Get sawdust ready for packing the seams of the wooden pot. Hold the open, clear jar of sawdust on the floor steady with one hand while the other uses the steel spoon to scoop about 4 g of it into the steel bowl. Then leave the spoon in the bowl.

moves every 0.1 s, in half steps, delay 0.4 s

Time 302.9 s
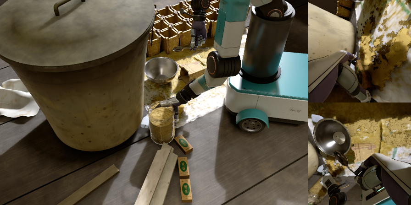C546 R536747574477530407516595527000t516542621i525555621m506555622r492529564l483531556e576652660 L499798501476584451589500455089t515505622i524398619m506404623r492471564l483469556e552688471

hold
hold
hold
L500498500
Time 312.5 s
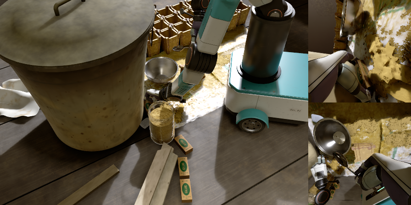C546 R536747574477530407516595527000t515541621i524554621m506555622r492529564l483531556e576652660 L479798523446582481533501406089t515505622i523398620m506403623r492471564l483469556e533686476

L515498491
L518498493500498500500
L518498493500496500500
L508486499500496500500
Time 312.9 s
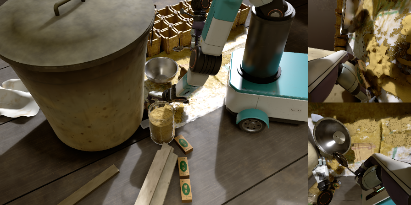C546 R536747574477530407516595527000t515541621i524554621m506555622r492529564l483531556e576652659 L483798519447582477541501409089t515505622i523398620m506403623r492471564l483469556e537686473

R500498500 L498470506500494500500
L496464506500492500500
L500464504500486500500
L510472499500478502500
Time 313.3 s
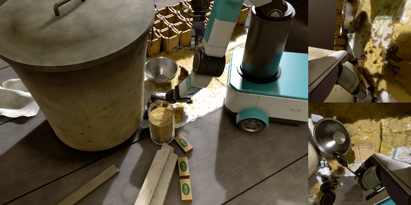C546 R536747574477530407516595527000t515541621i524554621m506555622r492529564l483531556e576652660 L487798517448582476543501410089t515505622i523398620m506403623r492471564l483469556e540686471

L518482493500470502500
L521486490500468500500
L521484488500466500500
L519486489500468500500
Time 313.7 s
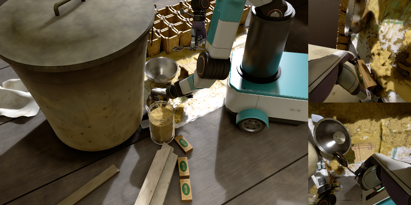C546 R536747574477530407516595527000t515541621i524554621m506555622r492529564l483531556e576652660 L487791518450582472549500413089t516505622i523398620m506404623r492471564l483469556e543685465

L517490491500472500500
L512492493498480502500
L508494495498488502500
L504496498500494500500
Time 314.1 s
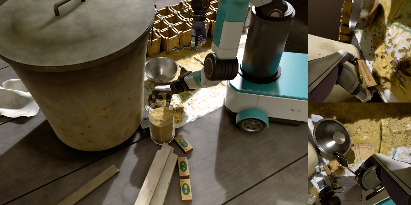C546 R536747574477530408516595527000t515541621i524554621m506555622r492529564l483531556e577652660 L491787516458582461568501427089t516505622i523398620m506404623r492471564l483469556e550686465

hold
hold
hold
hold
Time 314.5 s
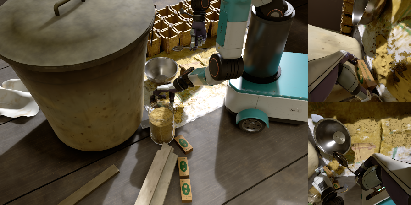C546 R536747574477530407516595527000t515541621i524554621m506555622r492529564l483531556e576652660 L494785514464582455579501439089t516505622i523398620m506404623r492471564l483469556e554687467

hold
L517502489500496500500
L536504475500488500500
L555506462500482500500
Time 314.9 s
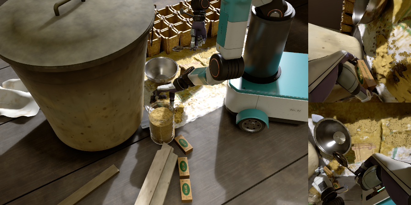C546 R535747574477530407516595527000t515541621i524554621m506555622r492529564l483531556e576652660 L494785513465582455580501440089t516505622i523398620m506404623r492471564l483469556e554687467

L565508451500478500500e535494485
L564514443500478502500e531494486
L554518442500482502500
L537518453500488500500
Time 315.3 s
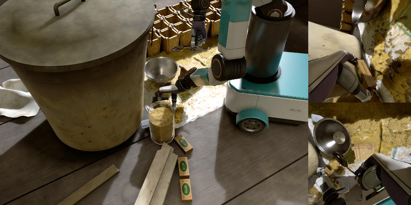C546 R536747574477530407516595527000t515541621i524554621m506555622r492529564l483531556e576652660 L498786511467582453582500443089t516505622i523398620m506404623r492471564l483469556e557687466

L520514467
L509508483
hold
hold
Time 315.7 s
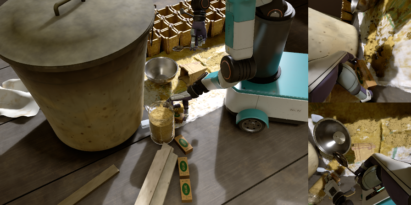C546 R536747574477530407516595527000t515541621i524554621m506555622r492529564l483531556e576652660 L512789499474582449590501456089t516505622i523398620m506404623r492471564l483469556e564686463

L500498500
L498500502
L498514502
L498526502
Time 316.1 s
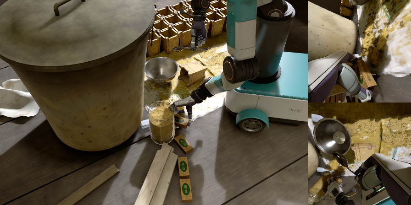C546 R536747574477530407516595527000t515541621i524554621m506555622r492529564l483531556e576652659 L515791494475582448591501458089t516505622i523398620m506404623r492471564l483469556e566685462

L500530500
L498526504500498500500
L495514510500492500500
L491504517500486500500
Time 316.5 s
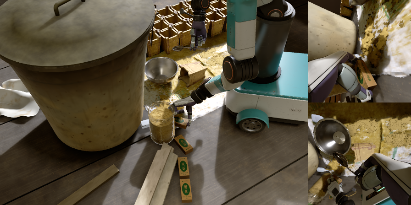C546 R536747574477530407516595527000t515541621i524554621m506555622r492529564l483531556e576652660 L514791494475582448591501458089t516505622i523398620m506404623r492471564l483469556e565686463

L485500521500480498500
L486498525500478498500
L490498529500480500500
L496498530498482500500
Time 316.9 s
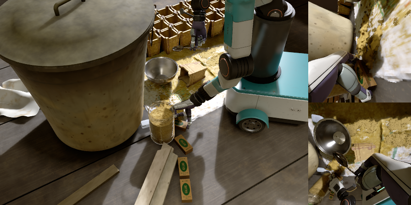C546 R536747574477530407516595527000t515541621i524554621m506555622r492529564l483531556e576652660 L514798496476582448592501461089t516505622i523398620m506404623r492471564l483469556e563688470

L500500530500482500500
L502500530500484500500
L504498530500484500500
L504498530500484500500
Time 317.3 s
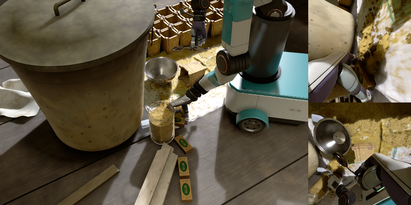C546 R536747574477530407516595527000t515541621i524554621m506555622r492529564l483531556e576652660 L511798500484582445596501473089t516505622i523398620m506404623r492471564l483469556e562690478

L502498526500486500500
L503500520500490500500
L510500497
L516498477500504500500
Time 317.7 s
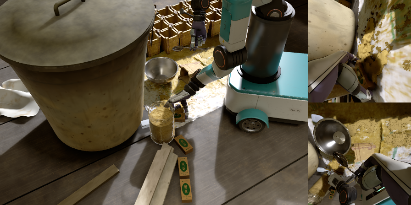C546 R536747574477530407516595527000t515541621i524554621m506555622r492529564l483531556e577652660 L512798508493582443599500487089t516505622i523398620m506404623r492471564l483469556e561691488

Ri498492497m500497498 L522498466500510500500
L524500468500510500500
L522500468500508500500
L518500473500506502500
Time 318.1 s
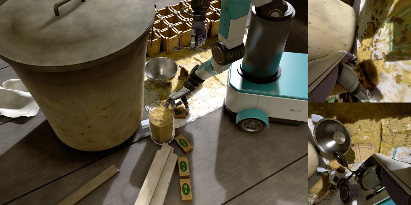C546 R536747574477530407516595527000t515541621i524554621m506555622r492529564l483531556e576652659 L513798511497582443600500495089t516505622i523398620m506404623r492471564l483469556e561691493

L511500485
hold
hold
L500500500
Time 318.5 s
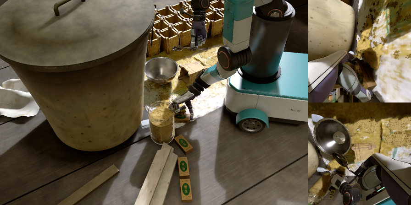C546 R535747574477530407516595527000t515541621i524554621m506555622r492529564l483531556e576652659 L518798504493582443599500489089t516505622i523398620m506404623r492471564l483469556e565690484

hold
hold
hold
hold
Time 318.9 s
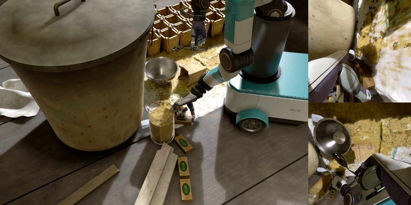C546 R536747574477530407516595527000t515541621i524554621m506555622r492529564l483531556e576652660 L519798502492582443599501487089t516505622i523398620m506404623r492471564l483469556e566690482

hold
hold
hold
hold
